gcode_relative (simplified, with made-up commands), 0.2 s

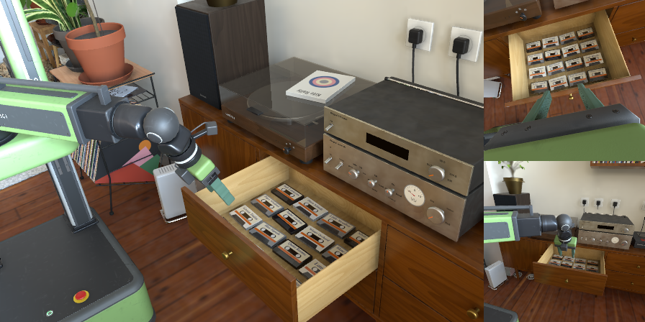R 547 409 276, -1 43 -90, 100 2 0, 63. Camera 1337 -6 920, -72 44 -53, 58 81 -10

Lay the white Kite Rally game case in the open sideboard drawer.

G91 G1 X-14.6 Y41.5 Z9.8 A4.2 B0.3 C0.4 S63.4
